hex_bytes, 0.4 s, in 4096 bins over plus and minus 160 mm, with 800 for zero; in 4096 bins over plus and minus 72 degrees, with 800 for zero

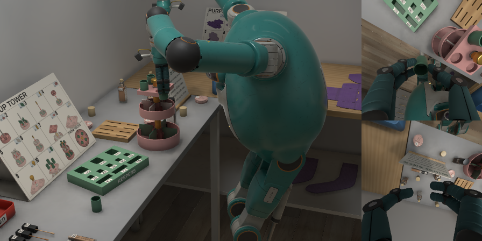R -84 607 2126, 1 100 0, -3 0 -100, 30, tips 0 -24 130, 12 23 131, -12 23 131. L -82 647 1641, 3 100 1, -10 0 99, 20, tips 0 19 145, 12 -18 147, -12 -18 146. Base. Camera 914, -2 42 91, 100 4 0

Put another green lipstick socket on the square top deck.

800800800800800800C478008008008008008008008008006CDD0D7E38018246F1F4A800800800800800800800800800800800800
